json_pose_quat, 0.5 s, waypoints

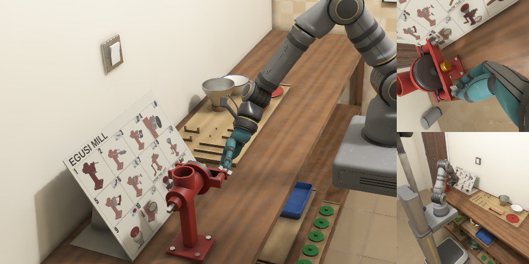R 410 338 177, -15 98 -15, 41 -8 -91, 1, tips 13 33 104, 17 46 105, 3 47 105. Base. Camera -59 1409 909, 39 -79 -47, -91 -41 -8
{"arm": {"position": [0.410, 0.338, 0.177], "rotation": [0.647, -0.730, -0.208, -0.079], "gripper": 0.001, "thumb": [0.013, 0.033, 0.104], "index": [0.017, 0.046, 0.105], "middle": [0.003, 0.047, 0.105]}, "base": [0.000, 0.000, 0.000]}

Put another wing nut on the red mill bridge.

{"arm": {"position": [0.410, 0.339, 0.178], "gripper": 0.028, "thumb": [0.013, 0.014, 0.104], "index": [0.017, 0.062, 0.105], "middle": [0.003, 0.062, 0.105]}}
